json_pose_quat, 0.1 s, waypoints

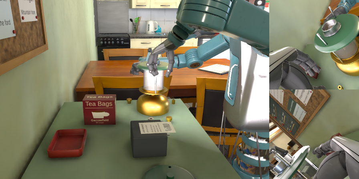R 509 -71 182, -67 74 0, 74 67 0, 94, tips 15 -9 124, 23 100 126, 6 100 127. L 415 117 221, -1 0 -100, -94 33 1, 34, tips 15 -23 124, 24 -72 125, 6 -73 125. Base. Camera 312 959 441, 23 -92 -32, -97 -24 0
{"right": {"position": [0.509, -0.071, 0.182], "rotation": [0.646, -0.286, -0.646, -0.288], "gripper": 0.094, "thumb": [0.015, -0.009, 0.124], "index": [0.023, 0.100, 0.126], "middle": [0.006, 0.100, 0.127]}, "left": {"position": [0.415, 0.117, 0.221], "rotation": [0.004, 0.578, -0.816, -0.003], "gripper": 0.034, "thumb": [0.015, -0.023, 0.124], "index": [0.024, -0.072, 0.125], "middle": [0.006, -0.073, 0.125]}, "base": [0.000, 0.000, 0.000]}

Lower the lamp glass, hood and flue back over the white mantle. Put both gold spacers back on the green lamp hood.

{"right": {"position": [0.520, -0.084, 0.183], "rotation": [0.645, -0.286, -0.647, -0.287], "gripper": 0.096, "thumb": [0.015, -0.011, 0.124], "index": [0.024, 0.106, 0.125], "middle": [0.006, 0.105, 0.126]}, "left": {"position": [0.436, 0.115, 0.112], "rotation": [0.000, 0.613, -0.790, 0.001], "gripper": 0.038, "thumb": [0.015, -0.021, 0.125], "index": [0.024, -0.073, 0.125], "middle": [0.006, -0.073, 0.126]}}
